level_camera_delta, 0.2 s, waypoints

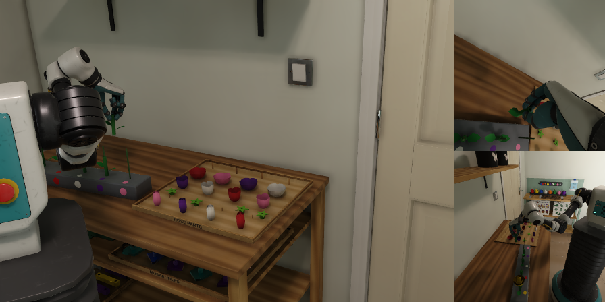R -393 454 1508, 0 100 0, 70 0 72, 3, tips 15 38 125, 24 56 126, 6 57 126, -10 41 61, -22 40 55. Base. Camera 693, -2 37 93, 100 5 0

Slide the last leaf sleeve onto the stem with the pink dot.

R500501499500500499497t500505499i499497499m500498499r500500500l500500500 B500500500
